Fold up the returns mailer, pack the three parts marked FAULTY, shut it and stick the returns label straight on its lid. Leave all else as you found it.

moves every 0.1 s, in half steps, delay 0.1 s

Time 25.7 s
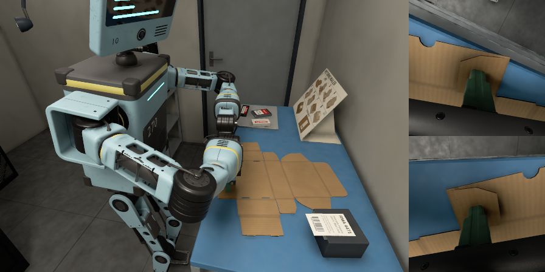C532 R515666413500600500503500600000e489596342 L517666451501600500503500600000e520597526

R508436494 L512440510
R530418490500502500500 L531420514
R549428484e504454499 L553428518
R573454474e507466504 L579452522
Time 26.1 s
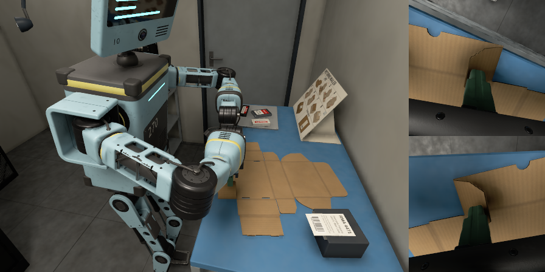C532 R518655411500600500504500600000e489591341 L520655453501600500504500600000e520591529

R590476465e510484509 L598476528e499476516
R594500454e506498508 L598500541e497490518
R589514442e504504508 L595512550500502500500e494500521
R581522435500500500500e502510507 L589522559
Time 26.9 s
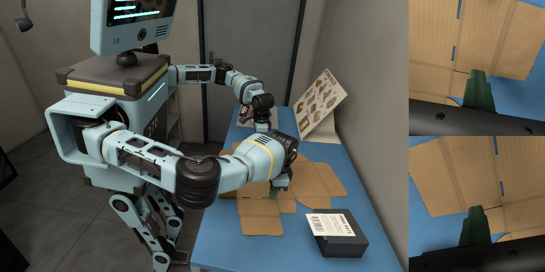C532 R557655388500600500504500600000e493590347 L561655474500600500504501600000e518589537

R542570467 L546568529
R522560484 L523556513
R506540495 L507536504
R500520500 L501518498
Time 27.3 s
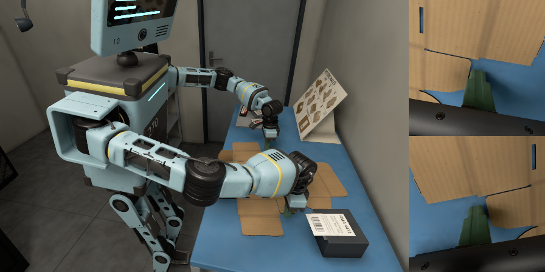C532 R565667381499600500504500600000e495596353 L569666479500600500504500600000e518595534

hold
hold
R506506508 L501504496
R512502514 L504502493
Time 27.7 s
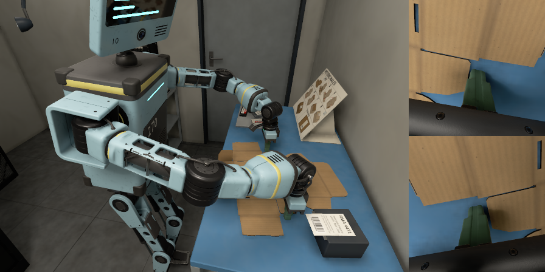C532 R565668382501600500504500600000e495597354 L570668479501600500505500600000e518595534

R513502519 L506502487
R507502517 L505502485500500500500
hold
L501500490
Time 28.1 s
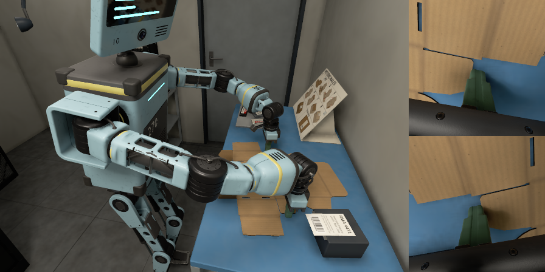C532 R566668383500600499505501600000e496597357 L570668478500600501504499600000e519595532

L499494489
L499486489
L500478487
L498474485e504482499
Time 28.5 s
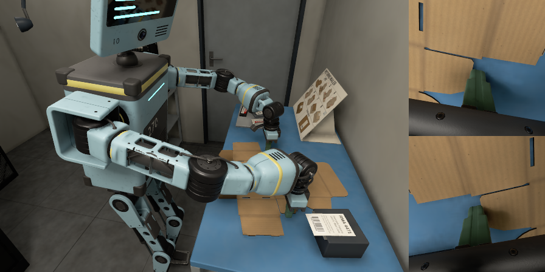C532 R567668383500600499505501600000e496597357 L570666478500600501504499600000e519594532

L498468480e506478495
L498466474
L497464461
L496470451
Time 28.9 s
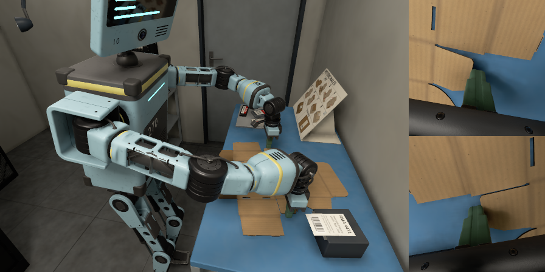C532 R567668383500600499505501600000e496597357 L570659475500600501504499600000e520590531

L496482432
L494498419
L495512421
L498516430
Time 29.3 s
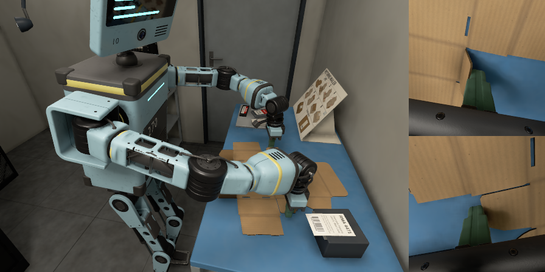C532 R566668384500600499505501600000e496597357 L570656461500600500504500600000e522590519

L498534445
R501502504502500501500 L498546460
L498546479e496518472
R501502504 L499536491
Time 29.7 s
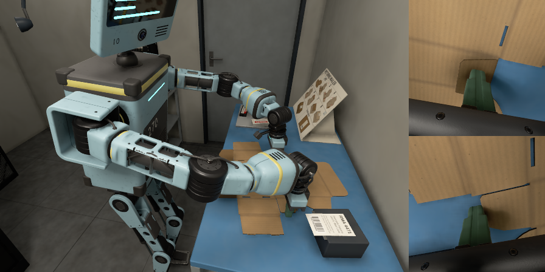C532 R567668384500600500505500600000e496597357 L569662451500600500504500600000e522594511

R500502506 L501520498
R500500508 L500512500
R501494509
R501486509
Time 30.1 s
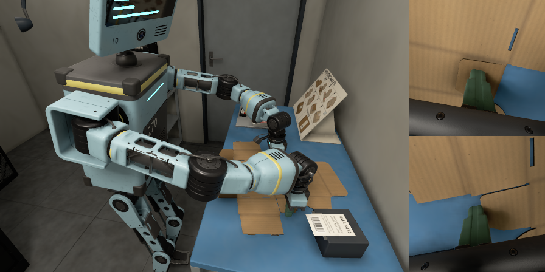C532 R567668384500600499505501600000e496597358 L569666450500600500505500600000e522595509

R501480511
R502474513
R503470518e505478497
R503466524e506476500
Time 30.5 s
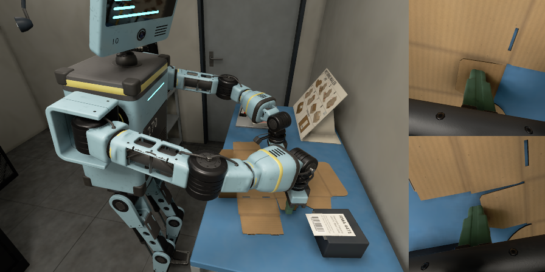C532 R567663385500600499505501600000e497594357 L569666450500600500505500600000e522595509

R504464535e506480508
R504466549
R503480564
R504498576
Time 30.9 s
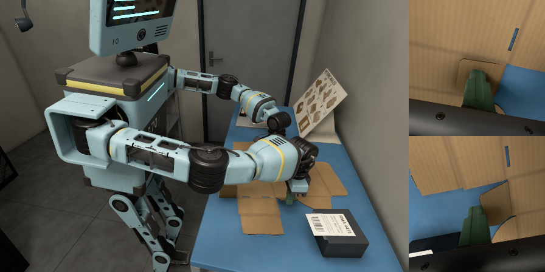C532 R567656390500600499505501600000e498590358 L569666450500600500504500600000e522595509

R506512575
R507516567
R504534554
R502548540
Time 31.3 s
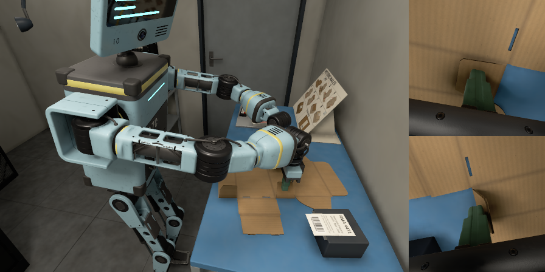C532 R568658407500600500504500600000e501593372 L569666450500600500504500600000e522595509

R502548521
R500538506
R500520500
hold
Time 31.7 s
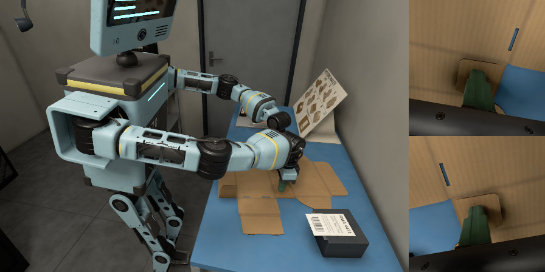C532 R568666412500600500504500600000e501597376 L569666450500600500504500600000e522595509

R501510498
hold
R501504498499500502540 L500506500500500500540
R503470497499500502540 L501478504500500500540
R505434497500498500540e505458483 L500444508500500500540
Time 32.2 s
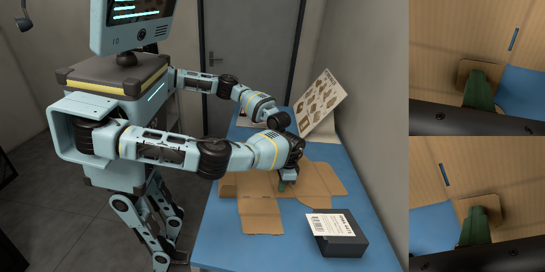C532 R568664411499600500504500600013e501596375 L569664451500600500504500600013e522595510

R496420499499482497540 L484422512500500500531
R479434494495462496540 L461426519
R469460491495450494528 L434452526500500500500e497468564
R466478489495442494500 L414472528501500496500
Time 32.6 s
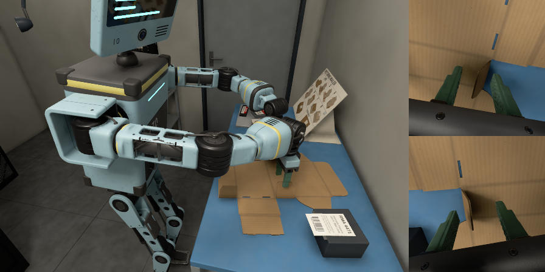C532 R564650410503600498480503598070e501587366 L561649454501600500504500600044e522587521

R464486489494440494500 L408496528500500487500
R464488489494440494500e487482454 L408514526498500479500
R466486489493438496500 L411526525499500470500
R465486491493438496500 L412532521499500464500
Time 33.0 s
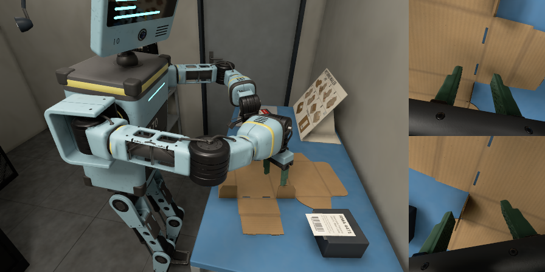C532 R557647408509599495443509582070e498585358 L544650460514599499504500600044e520586533

R465488491493440496500 L414536515498502458500
R465486491494440494500 L420536509498502451500
R463486491494440494500 L432532502498500453500e504542474
R463488491493440496500 L444530497496500459500e504546459
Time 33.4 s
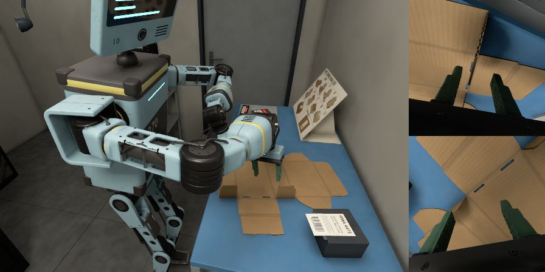C532 R548643406517598496411517541070e494581347 L524658463550587498505499600044e518593536

R465488491495440496500 L457528497497500468500e502546459
R469488492495446496500 L467524498499500477500e499542462
R480494496497466497500 L482516499498500485500
hold
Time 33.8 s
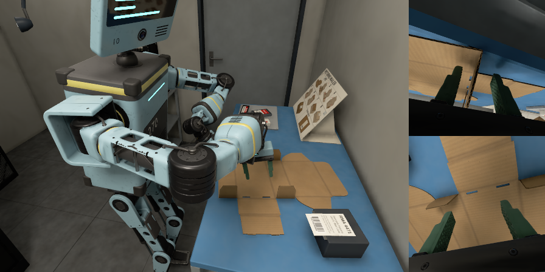C532 R541641404521598499402521505070e490579340 L517663462566575497505500600044e518602528

hold
R502500501
L500500500
hold
L500500500500500500460
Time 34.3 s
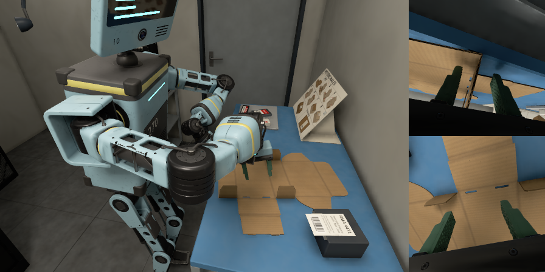C532 R541641405521598499402521504070e490579340 L517663462566575497505500600044e518602528

R500502500 L500500500500500500460
L500502500500500500460
L500502500500500500471
hold
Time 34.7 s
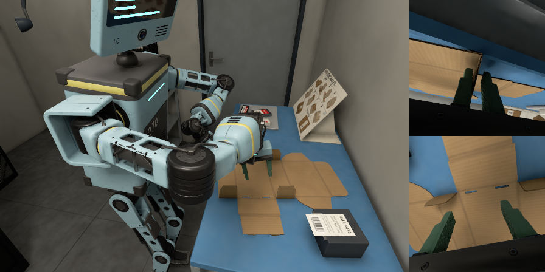C532 R541641405521598499402521505070e490579340 L517663462566575497505500600007e518602528

hold
L500498500502500507500
L502494501502500520500
L508492502503500532500
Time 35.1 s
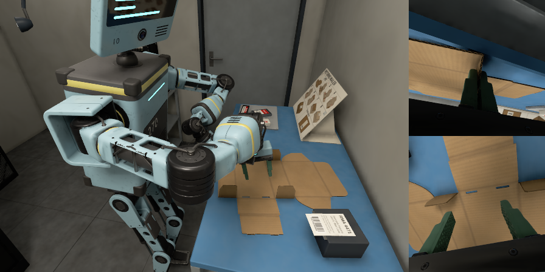C532 R541641405521598499402521505070e490579340 L517663462561579498505500600002e518601530

L512488502503500545500e499456537
L514486502503500557500e499452537
L516486501503498566500e496462532
L521486500503498570500
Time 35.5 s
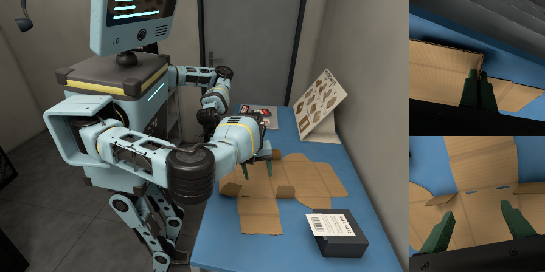C532 R541641405521598499402521505070e490579340 L520659463526597499505499600002e518592538

L525488501504498575500
L525492499504498575500
L525496499505498573500
R500502500 L523500499505500571500
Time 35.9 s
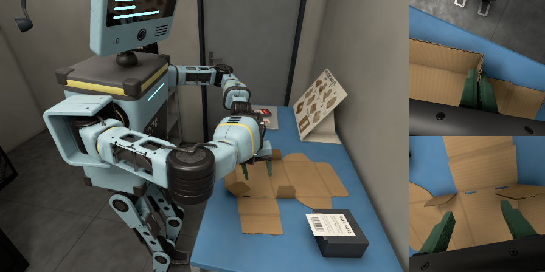C532 R541641405521598499402521505070e490579340 L525656462478598501505500600002e518591537

R496510501 L521504498505500564500
R493520502 L519508500505500558500
R496528501e501506503 L516510501505500552500
R497532501 L515510500505500544500
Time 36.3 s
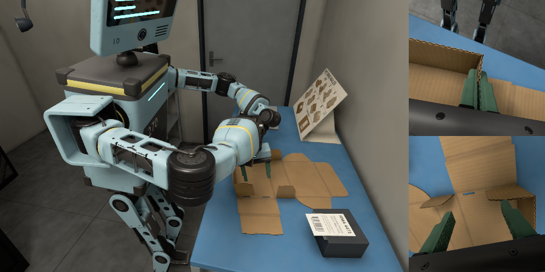C532 R540645405521598499402521505070e490580340 L531656462433574502504501600002e520599519

R500526500 L506508500502502526500
R498520499 L497508501
R485510502500502500500 L486506504502502501500
R467508505500504500500 L472506508502504501500
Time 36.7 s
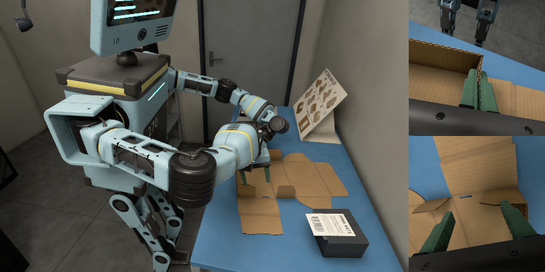C532 R540648405521598499402521505069e490582340 L532656462425566503505501600002e520601513

R445508510498508499500 L454506513502508501500
R425506512498510499500 L441506515502510501500e498502541
R416506514500510500500 L436506516502510501500e496500541
R421508513500510500500 L436506516502510501500
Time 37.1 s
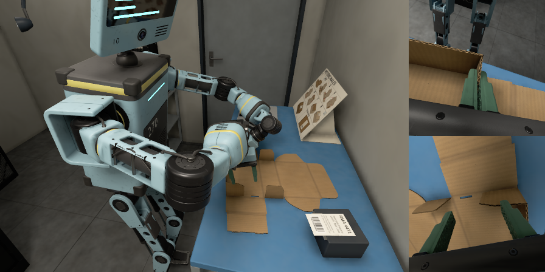C532 R527649407521598498403521510069e488582338 L522656464425566507510501599002e520602520

R436506512500508500500 L448506513502510501500
R455506509500506500500 L465506510
R478506504500504500500 L481506507502504501500
R491506501
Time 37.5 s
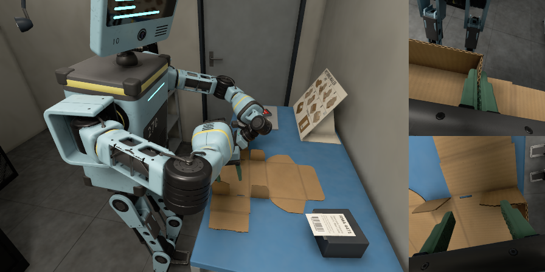C532 R515649409521598497403521515069e487583337 L514656466426566511515501599002e519602526

hold
hold
L500500500500500500500
hold
hold
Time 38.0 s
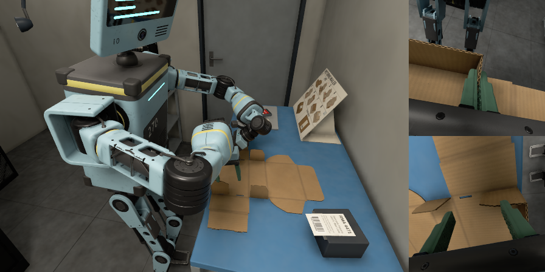C532 R515649409520598496403521515069e488583337 L514656466426566511516501599002e519602526

hold
L498500499499500502534
hold
hold
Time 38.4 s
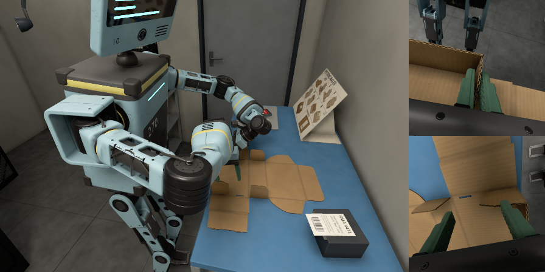C532 R515649409520598497403520515070e487583337 L513656466426566511516501599016e519602526

L502502501502500501500
hold
L500500500
L513498500499500496500
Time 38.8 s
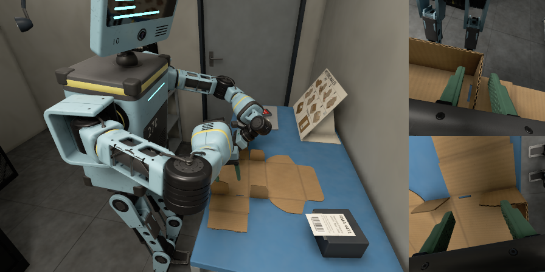C532 R514649409520598497403520515070e487583337 L513656466426566512516500599036e519602526

L543496497499500483500
L574496491498502474500
L596500486496502474500
L603506484496500478500
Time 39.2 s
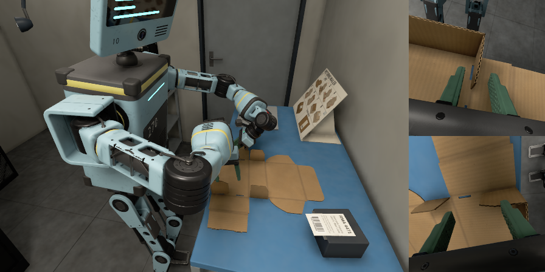C532 R514649409520598497403520515070e487583337 L525656465435575511516500599036e520599524

L599514485498500485500e509488431
L591520484499500491500e504494418
L575518488500500494500
L555516490499500496500
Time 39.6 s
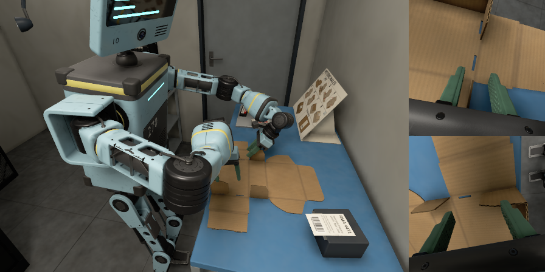C532 R514649409520598497403520515070e487583337 L546658462443581509516500599036e521597509

L549512492499500496500
L535508494
L516504496
hold
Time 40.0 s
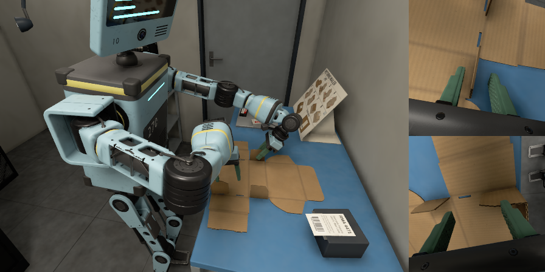C532 R514649409520598497403520516070e487583337 L554660460444583509516500599036e519598492

hold
L502502501501500498464
hold
hold
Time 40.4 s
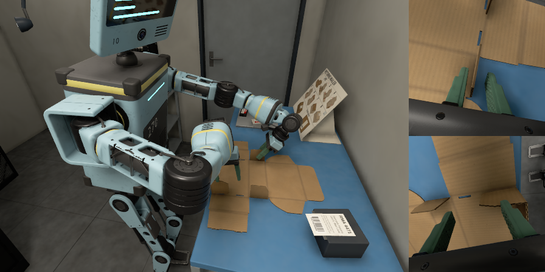C532 R514649409520598497403520515070e487583337 L554661460445583509516500599019e519598492

hold
hold
hold
hold
L499498502498502493500
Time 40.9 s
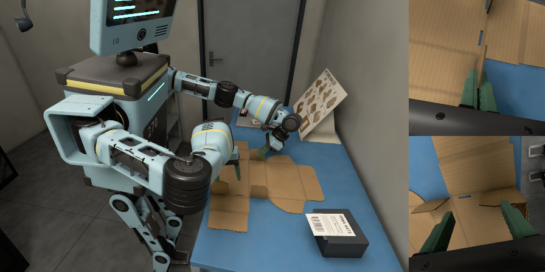C532 R514649409520598497403520516070e487583337 L554661460445583509516500599002e519598492

L497496503496502484500
L494494505497502476500
L492492504497502470500
L491492503495502467500e505472585
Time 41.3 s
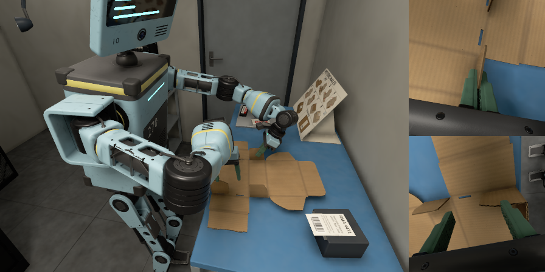C532 R514648409520598497403520516070e487583337 L553659460457590507516500599002e522596505

L489492503493502460500
L486492504493502454500
L484492504493502450500
L480494504492502445500
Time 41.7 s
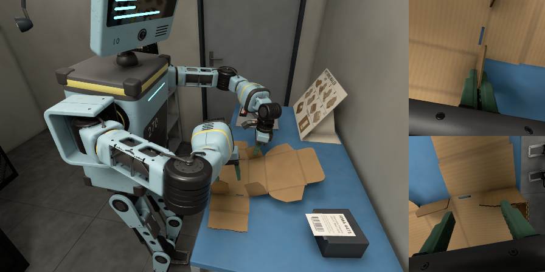C532 R514649409520598497403520516070e488583337 L551657461486599502515500599002e522590524

L477494506489502440500
L474498504490504438500e483486554
L474502504490504438500e487490534
L474504504492502439500e492508520
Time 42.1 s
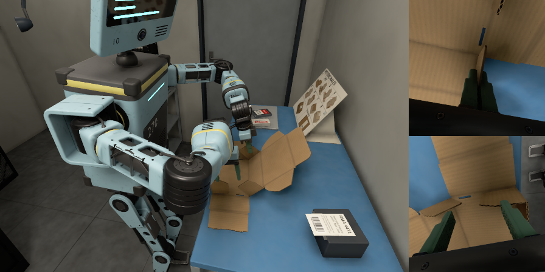C532 R514648409520598497403520516070e487583337 L545656462538592494516500599002e518585540

L474508502491502441500e493532508
L477510501490502443500e494548498
L479512500493502450500e497550491
L484512499493502460500
